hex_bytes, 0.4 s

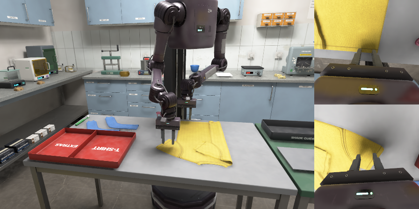R 44 473 844, 0 100 1, -98 0 18, 36. L 174 471 1137, 0 100 0, -98 0 18, 32. Base. Camera 509, -1 32 95, 100 2 0

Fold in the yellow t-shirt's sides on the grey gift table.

7F9884865800800800AB480489C8707FE7F87FFB63800800800
